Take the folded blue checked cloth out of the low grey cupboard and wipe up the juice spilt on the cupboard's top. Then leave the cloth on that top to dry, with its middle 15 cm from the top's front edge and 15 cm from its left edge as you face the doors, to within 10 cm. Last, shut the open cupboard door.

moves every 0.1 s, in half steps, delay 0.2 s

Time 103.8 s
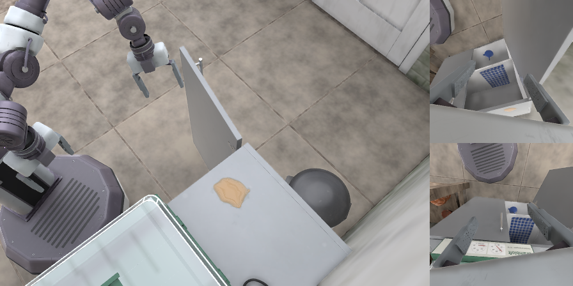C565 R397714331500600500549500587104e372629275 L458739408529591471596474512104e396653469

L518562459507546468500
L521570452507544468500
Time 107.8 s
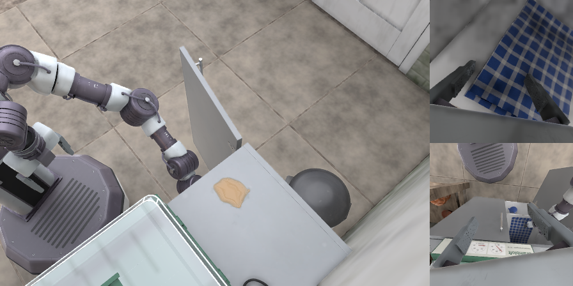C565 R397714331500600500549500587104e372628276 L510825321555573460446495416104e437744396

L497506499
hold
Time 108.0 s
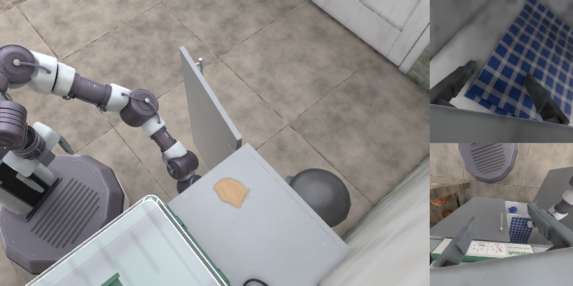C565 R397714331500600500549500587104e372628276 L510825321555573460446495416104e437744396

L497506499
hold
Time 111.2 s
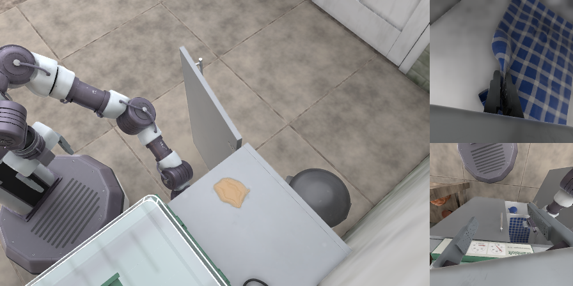C565 R397714331500600500549500587104e372628276 L506828313555573460446494416007e435747390

L465428541498504494500
L449422557497508492500
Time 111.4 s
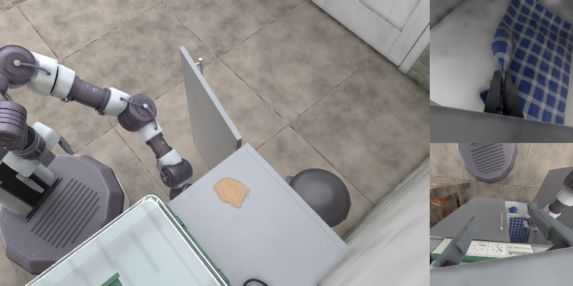C565 R398714331500600500549500587104e372628276 L504825315555573460446494416007e436746394

L440418568496510491500
L432418575495512489500
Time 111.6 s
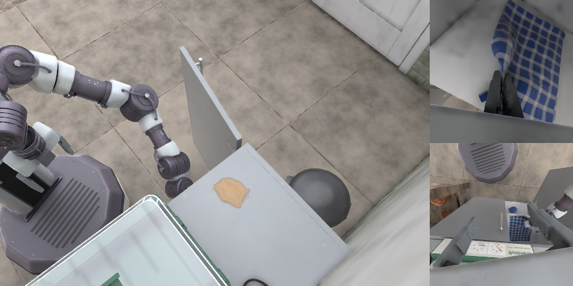C565 R397714331500600500549500587104e372628276 L501819318556572459445495417007e436744403

L431416573494514487500
L434410574494514487500
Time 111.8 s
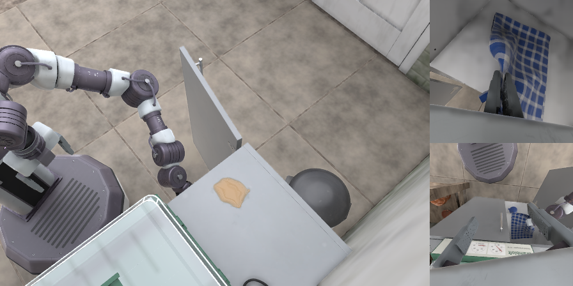C565 R397714331500600500549500587104e372628276 L495811325556570456442496419007e436741416

L441402569494512487500
L450392561494510487500
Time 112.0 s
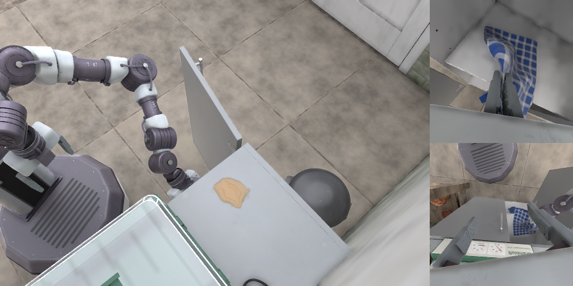C565 R397714331500600500549500587104e372628276 L488803332557567453438497421007e434737428

L458382553494510487500
L474374540492508488500
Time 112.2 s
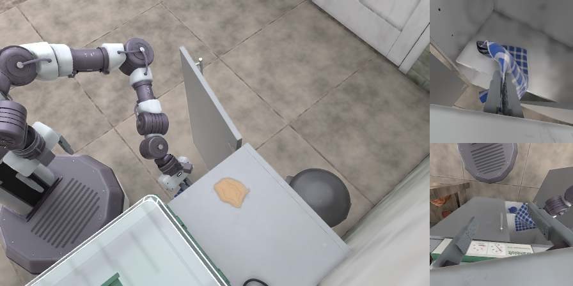C565 R397714331500600500549500587104e372628276 L482794339558564449435498424007e431731439

L485366532493508490500
L496364519492506491500
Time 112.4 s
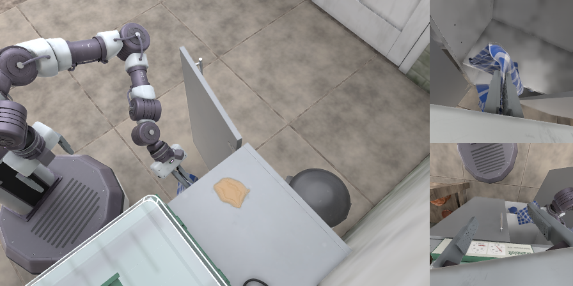C565 R397714331500600500549500587104e372628276 L478783345559560446433499426007e429724447

L503360515493504493500
L507360510493504493500
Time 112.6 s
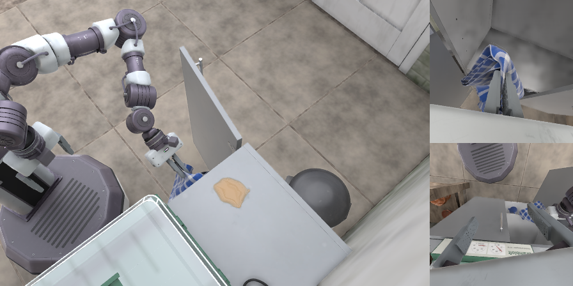C565 R397714331500600500549500587104e372628276 L476771348559557443431500428007e428716453

L510362510493504493500
L510362510493504493500
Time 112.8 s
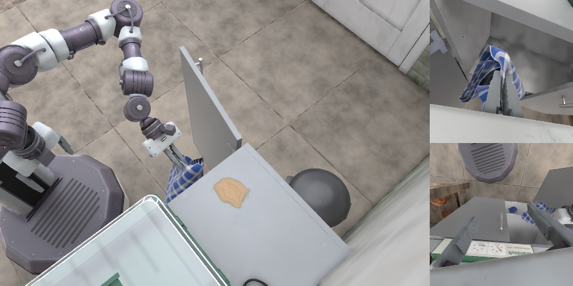C565 R397714331500600500549500587104e372628276 L476757350560554441430500429007e427709456

L508362509493504493500
L506362508493502493500
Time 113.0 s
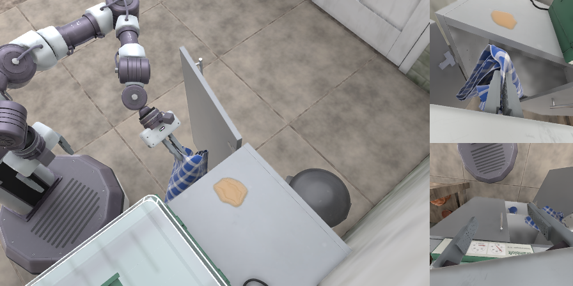C565 R397714331500600500549500587104e372628276 L477744351561551439429500429007e427703458

L507362510493502493500
L507360510494502492500
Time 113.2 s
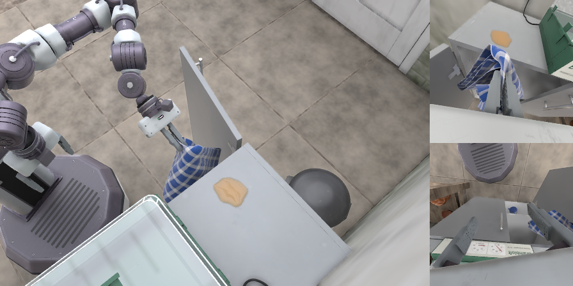C565 R397714331500600500549500587104e372628276 L478731352561548437428499430007e426698459

Re501500502 L508364509496504493500e512466489
L511362505493504493500
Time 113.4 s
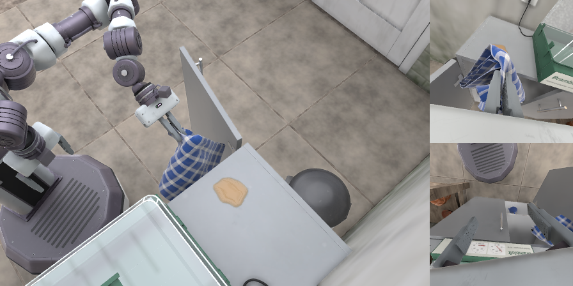C565 R397714331500600500549500587104e372628276 L479717353562545435428499431007e426694459

L516364499493502493500
L526368485493502493500
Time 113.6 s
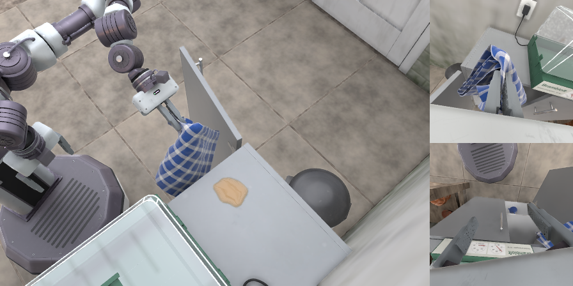C565 R397714331500600500549500587104e372628276 L480704354562542434427500431007e428691458

L538376467496502493500e554464434
L552394445496502493500e553458428
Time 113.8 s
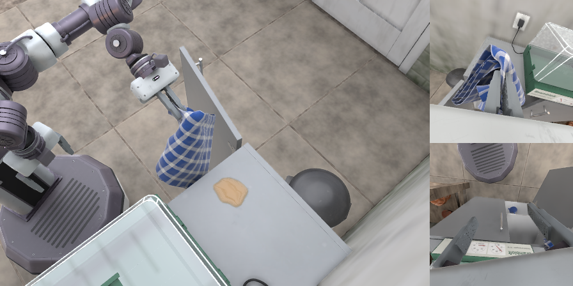C565 R397714331500600500549500587104e372628276 L482691355563539433427500432007e430688456

L565412429496502493500e552458416
L574440413e552474409
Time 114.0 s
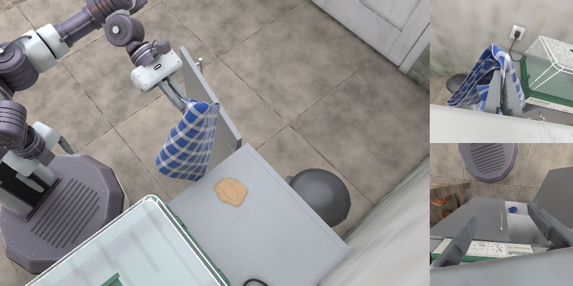C565 R397714331500600500549500587104e372628276 L486679352563537431426500433006e435684450

L578464406498500497500e549480401
L583486398
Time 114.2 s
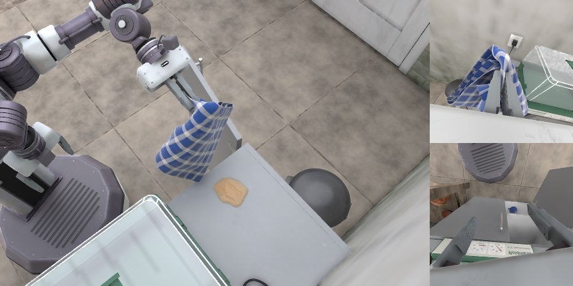C565 R397714331500600500549500587104e372628276 L492670346563535430426500433006e440680442

L583500398
L583514398
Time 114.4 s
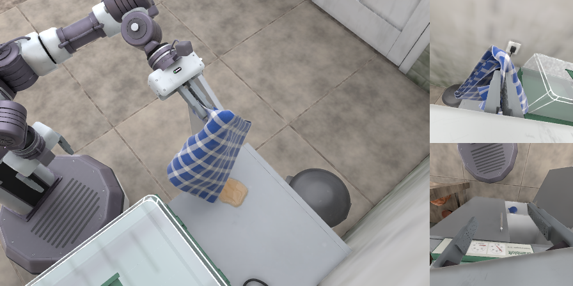C565 R397714331500600500549500587104e372628276 L500666337562534430425500434006e445677432

L580528400503498501500
L570552414506498505500
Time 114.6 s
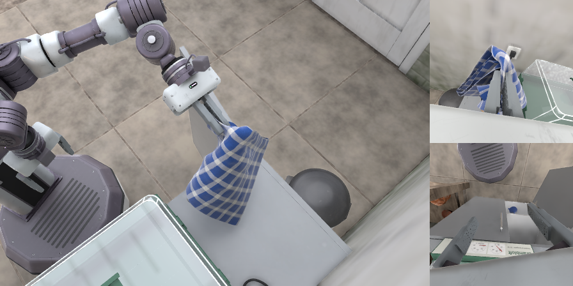C565 R397714331500600500549500587104e372628276 L508665327562534430425500434006e449676422

L556572433511498509500
L536596464515496514500
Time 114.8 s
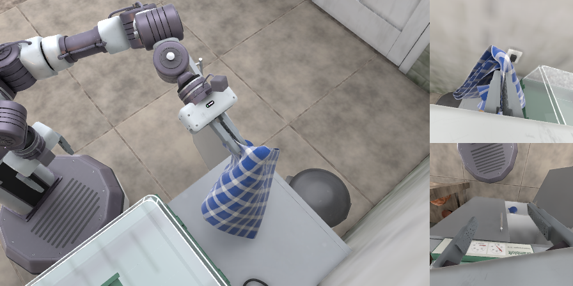C565 R397714331500600500549500587104e372628276 L516668317562535430425500434006e452676412

L515610490517496515500
L493614514518496516500
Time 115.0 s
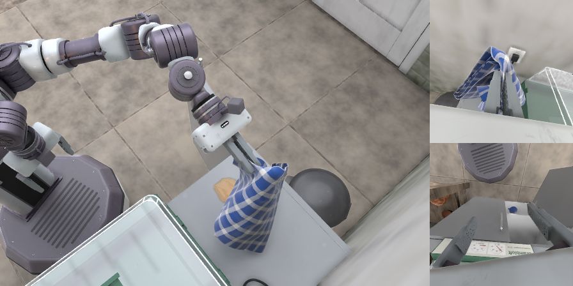C565 R397714331500600500549500587104e372628276 L522674310561540431425500434006e453676404

L483616528521496517500
L476608536520496518500
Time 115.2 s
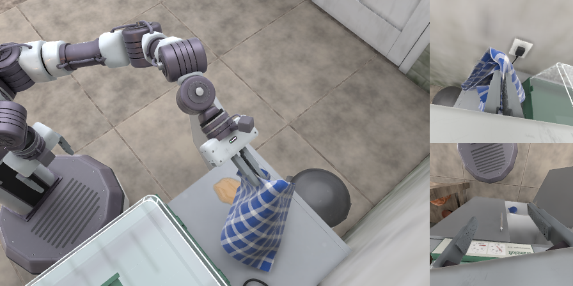C565 R397714331500600500549500587104e372628276 L524687308559549435426499432006e454679401

L471608536520496518500
L471606539518498516500
